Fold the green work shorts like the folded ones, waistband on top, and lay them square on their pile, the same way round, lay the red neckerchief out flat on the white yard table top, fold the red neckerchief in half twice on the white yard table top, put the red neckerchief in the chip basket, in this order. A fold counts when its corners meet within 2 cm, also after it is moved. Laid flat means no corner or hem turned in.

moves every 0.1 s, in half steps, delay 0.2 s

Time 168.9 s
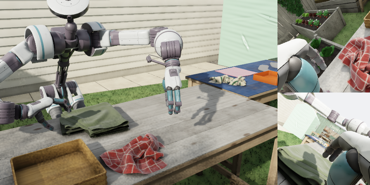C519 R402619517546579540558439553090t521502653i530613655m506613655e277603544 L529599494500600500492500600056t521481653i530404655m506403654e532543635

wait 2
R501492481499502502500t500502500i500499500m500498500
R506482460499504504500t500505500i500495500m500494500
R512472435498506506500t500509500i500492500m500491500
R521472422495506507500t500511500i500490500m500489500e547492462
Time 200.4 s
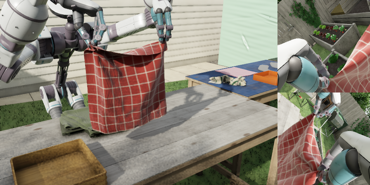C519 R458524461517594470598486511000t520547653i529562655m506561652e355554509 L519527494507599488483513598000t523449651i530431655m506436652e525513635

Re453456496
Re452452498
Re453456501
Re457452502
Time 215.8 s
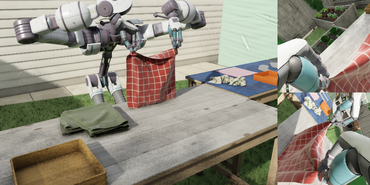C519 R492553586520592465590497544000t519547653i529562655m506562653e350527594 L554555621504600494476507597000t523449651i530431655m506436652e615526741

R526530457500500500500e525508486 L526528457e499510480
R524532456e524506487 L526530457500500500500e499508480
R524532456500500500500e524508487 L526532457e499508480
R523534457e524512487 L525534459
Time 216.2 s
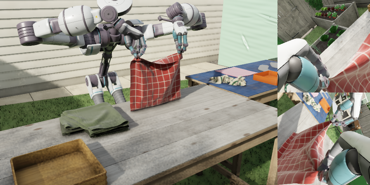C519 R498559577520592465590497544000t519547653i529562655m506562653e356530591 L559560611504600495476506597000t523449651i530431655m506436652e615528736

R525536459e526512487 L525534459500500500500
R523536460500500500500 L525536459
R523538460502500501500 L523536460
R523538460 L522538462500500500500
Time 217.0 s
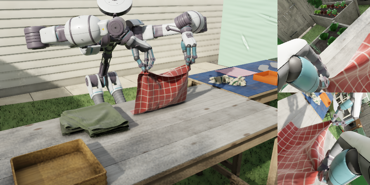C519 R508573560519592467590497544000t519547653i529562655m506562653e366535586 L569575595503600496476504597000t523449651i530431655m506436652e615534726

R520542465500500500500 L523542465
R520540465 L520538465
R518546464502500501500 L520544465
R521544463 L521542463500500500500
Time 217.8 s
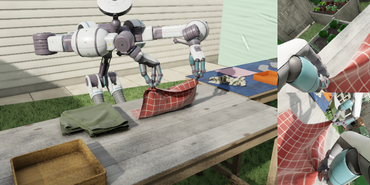C519 R516590546518593469590497544000t519547653i529562655m506562653e377543581 L577591580502600498476503597000t523449651i530431655m506436652e613541716

R520544465502500501500e532516493 L520542465499500502500
R520544465e535518493 L522542466
R520546465e535524493 L520544465502500501500
R521542463500500500500e536522494 L521542463
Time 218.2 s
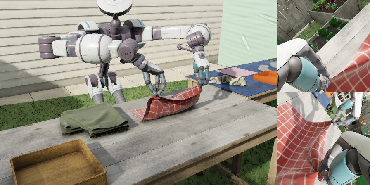C519 R520599539517594470590498544000t519547653i529562655m506562653e384547580 L582600573501600499476502597000t523449651i530431655m506436652e611544710

R520544465502500501500 L521544463
R520542465 L521542463500498500500
R521544463502500501500 L523542465
R521540463 L521540463500500500500
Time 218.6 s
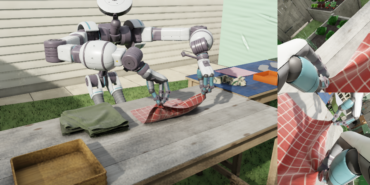C519 R524607532516594472590498544000t519547653i529562655m506562653e391551578 L585608566500600500477500597000t523449651i530431655m506436652e609548704

R523540465502500501500 L523540465
R521542463e547518499 L521540463e486516468
R522540462502500501500 L521540463
R523538460 L522538462
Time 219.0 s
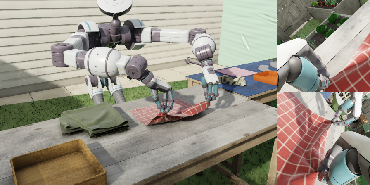C519 R528616524516595473590497544000t519547653i529562655m506562653e400557578 L590617559500600501476499597000t523449651i530431655m506436652e606553698

R522538459502500501500 L523534460
R523536460500500503500 L523532460
R522530462500502503500 L522530462
R520526468500500503500 L519524467
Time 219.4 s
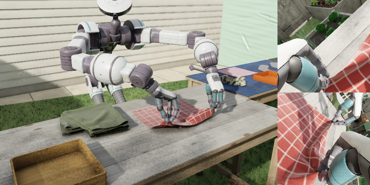C519 R532624517515596475590497544000t519547653i529562654m506562653e411562578 L594624551500600501476499597000t523449651i530431655m506436652e602557691

R515516472502500501500 L516516474
R511510481 L511510481e487502484
R505506489
hold
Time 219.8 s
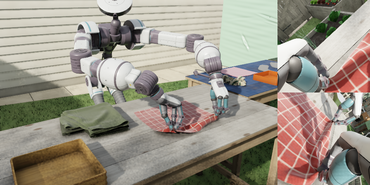C519 R536630510514596477590498544000t519547653i529562654m506562653e423566580 L598630544500600501476499597000t523449651i530431655m506436652e598561684

hold
L502500501
hold
hold
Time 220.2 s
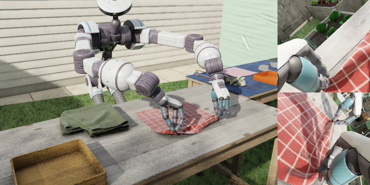C519 R537630508514596477590498544000t519547653i529562654m506562653e426566580 L599630543500600500476500597000t523449651i530431655m506436652e597560683

hold
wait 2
L500498500495500497500
L499496502487502494500
L499496502479502488500
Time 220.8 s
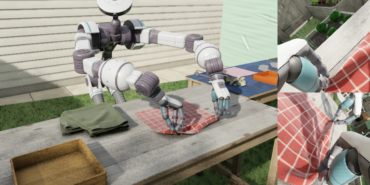C519 R537630508514596476590498544000t519547653i529562654m506562653e426566580 L599630543500600500476500597000t523449651i530431655m506436652e597560683

L498494503474502484500
L498494503473504483500
L498496503471504482500
L498500503470504484500e520526541
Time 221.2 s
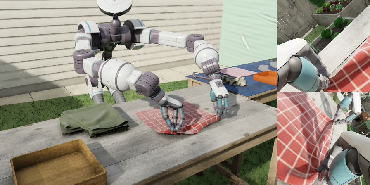C519 R537630508514596476590498544000t519547653i529562654m506562653e426566580 L599629543508599488478514597000t523449651i530431655m506436652e601561689

L497502505472504485500
L498500503473504483500
L498502503471502482500
L498504503471502482500m501506498
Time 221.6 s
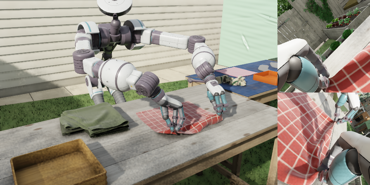C519 R537631508514596476590498544000t519547653i529562654m506562653e426566580 L599628542518593468483535592000t523448651i530431655m506436652e605566697

L499506504471502482500
L500504503474502481500
L500504503477502484500t502475489m500506497
L502502501484502488500
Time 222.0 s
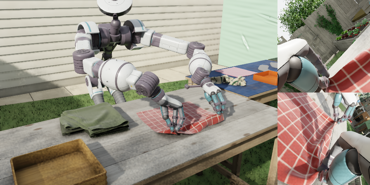C519 R537630508514596476590498544000t519547653i529562654m506562653e426566580 L599628542528583451490553584000t523448651i530431655m506436653e605579704

L502504501487500494500i499522491
hold
L500504500497500498500
Lm501506497
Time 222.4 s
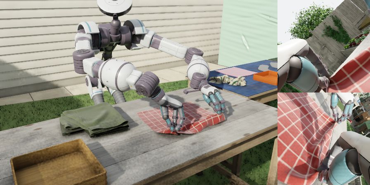C519 R537630508514596476590498544000t519547653i529562654m506562653e426566580 L599628542534573441496564577000t522448651i530431655m506437653e604590708

hold
hold
hold
hold
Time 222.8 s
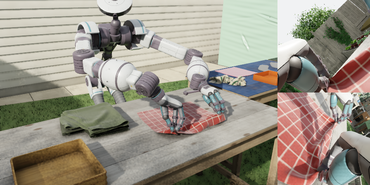C519 R537630508514596476590498544000t519547653i529562654m506562653e426566580 L599628542534572440496565576000t522448651i530432655m506437653e603592708

R500502500 L500506500e500498500
R501506498 L500510500498500499500e497504500
R501512498502502501500 L498516499
R501516498 L497522500497500500500
R503516500503500502500 L496524502497500500500
R503514500505500503500 L495520507
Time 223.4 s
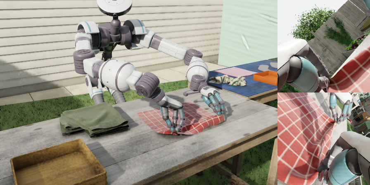C519 R537631508514596477590498544000t519547653i529562654m506562653e427567580 L599630542535572439497566575000t522448651i530432655m506437653e603592708

R506510502505500503500 L493516510498500499500
R508508503503500502500 L491514513
R508506503503500502500 L487512515
R508506506 L487510515
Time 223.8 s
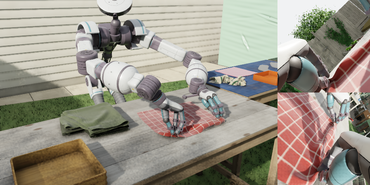C519 R538635508512597480590498543000t519547653i529562654m506562653e430568581 L598634543535571438497567574000t522448651i530432655m506437653e601597709

R508506506502500501500 L490508515
R508504506 L491506513
R506504502502500501500 L492504511
R503502502 L494504508e505494503
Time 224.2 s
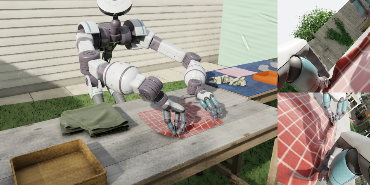C519 R539636509511598481590499543000t519547653i529562654m506562653e433569582 L596636546535570438497567574000t522448651i530432655m506437653e601599712

R502502501e503494500 Le504492501
L500500500
hold
hold
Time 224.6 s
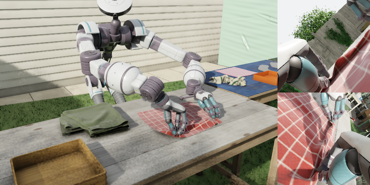C519 R540636510510598482590499543000t519547653i529562654m506562653e435568582 L594636548535570438497567574000t522448651i530432655m506437653e602599713

hold
R498500499t505526490i499483493m501497498 L501498498t502479491i499518492m500503498
R497500498t503506496i500502499m500511501 L501496496t500498498i500502497m500491501
R495500497t502483500i501520501m500526502 L500496493t499519501i500483500m500483501
R494500498t503475501i503530500m500522501 L500496493t499527502i500479499m500479501
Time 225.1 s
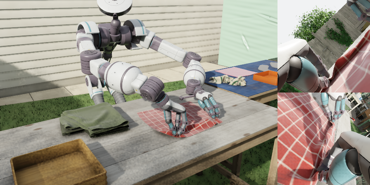C519 R540636510510598482590499543000t519547653i528562655m506562653e435568582 L594636548535570438497567574000t522448651i530432655m506437653e602598713

R494500498t503473502i502529500m500516501 L502496494t499527503i500478501m500483501
R494500498t501486500i501516499m500511500 L502496494i500490500m500487501
R495502497t500497500i500505500 L501500496t500514501m500493501
R495502497 L502502494t500514501
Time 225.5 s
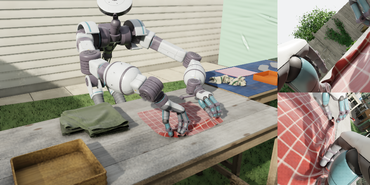C519 R539636510510598482590499543041t521526654i530588655m506586654e434568582 L594635546535570438497567574030t521465652i530412654m506416654e602598712

R495502497 L502502494t500514501
R493500495 L502504494
R495500497 L502504494t500511501
R495502497 L502504494t500510501
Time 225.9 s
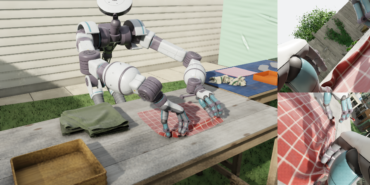C519 R538636509510598482590499543050t521523654i530593655m506593654e433568582 L595633545535570438497567574043t521472652i530409655m506409655e602597711

R495502497 L502504494
R495502497 L502504494t500508501
R496500495 L503504492
R498502496 L503504492t500505501
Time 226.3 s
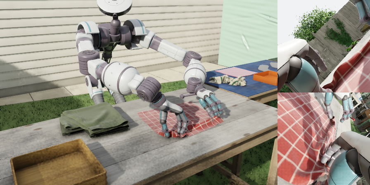C519 R537636508510598482590499543050t521523654i530593655m506593654e432568582 L595632544535571438497567574047t522477653i530409655m506409655e602596710

L502506494
R500502500 Lt500502500
Lt500501500
Lt501500500
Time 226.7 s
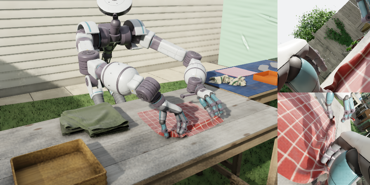C519 R536636508510598482590499543050t521523654i530593655m506593654e432568582 L595632543535571438497567575050t521480654i530409655m506409655e602596709

Lt501500500
R501498498 L501500498502500501500t501497500i500503500m500504500
R500494500 L502492497508500503500t501494500i500505500m500505500
R500486500498500499500 L505482493513500506500i500505500m500505500
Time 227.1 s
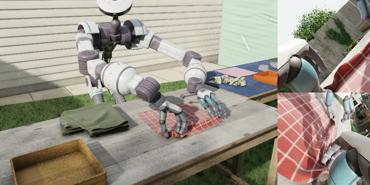C519 R536636508510598482590499543050t521523654i530593655m506593654e432568581 L595632543535571438497567575048t521478653i530409655m506409655e602596709

R497480500 L507476493519500511500t500495500i500505500m500505500
R498478499498502499500 L509478494522498513500t500495500i500505500m500505500
R498482499500506497500 L511486495522498513500t500495500i500505500m500505500
R500488500501508498500 L509496494523498516500t500495500i500505500m500505500
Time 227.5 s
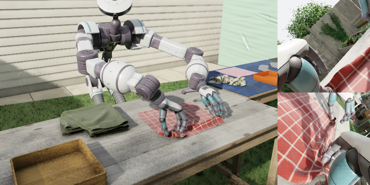C519 R536633508511598481590499543050t521523654i530593655m506593654e430567581 L596629542531578446493559581036t522472653i530416655m506416655e604588706

R498490499502510497500 L512500494523498516500t500495500i500505500m500505500e504432471
R500488500504510498500 L510498493524498515500t499495500i500505500m500505500e499432467
R497490498504512498500 L512502496522498513500t499495500i500505500m500505500e496442468
R498488499501512498500 L509502494521498515500t500495500i500505500m500505500e493446465
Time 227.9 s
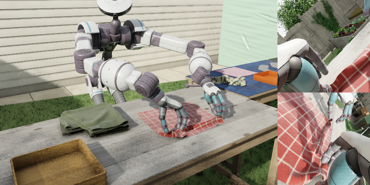C519 R536630508511598481593497538050t521523654i530593655m506593654e427566580 L598629542524588459487545589024t522466654i530422655m506422655e605575701

R498494499501512498500e481488496 L511506495523496516500t500494500i500505500m500505500e490456466
R500492500504512498500 L509506494524496515500t500494500i500504500e485464465
R500492497506514499500 L508510496522496513500t500494500e484472464
R497496498506516499500 L507516497521496512500t500497499i500503499m500502499
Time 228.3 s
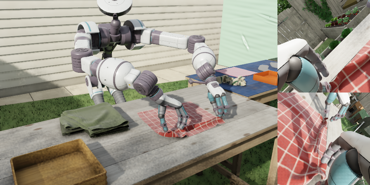C519 R535629508510598482595496530050t521523654i530593655m506593654e424564579 L600630541515595474481529594011t521460654i530428655m506428655e604565694

R498496499503514500500 L507518497519496511500t501491497i500506498m500504499
R498496499503510500500 L504516498517498510500t500498500i500501500m500501500
R500498500503508500500 L503512500511498508500i500498501
L501508498507498505500t499504501i500498501m500499500
